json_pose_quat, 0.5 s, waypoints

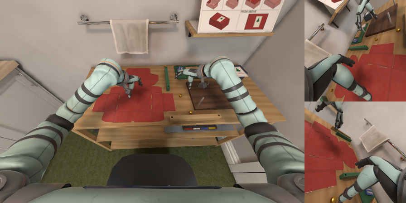R 534 -170 175, 12 12 -99, 71 69 17, 81, tips 13 -10 103, 18 89 104, 3 90 105. L 469 90 180, 0 0 -100, -86 52 0, 81, tips 13 10 103, 18 -89 104, 3 -90 105. Base. Head 0 50. Camera 113 2 583, 58 0 -82, 0 -100 0
{"right": {"position": [0.534, -0.170, 0.175], "rotation": [0.031, 0.389, 0.917, 0.080], "gripper": 0.081, "thumb": [0.013, -0.010, 0.103], "index": [0.018, 0.089, 0.104], "middle": [0.003, 0.090, 0.105]}, "left": {"position": [0.469, 0.090, 0.180], "rotation": [0.001, 0.491, -0.871, 0.000], "gripper": 0.081, "thumb": [0.013, 0.010, 0.103], "index": [0.018, -0.089, 0.104], "middle": [0.003, -0.090, 0.105]}, "base": [0.000, 0.000, 0.000], "head": [0.001, 0.872]}

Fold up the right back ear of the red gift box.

{"right": {"rotation": [0.035, 0.388, 0.917, 0.080]}, "left": {"position": [0.468, 0.090, 0.181], "rotation": [0.000, 0.491, -0.871, -0.001]}, "base": [0.035, 0.093, 0.030]}
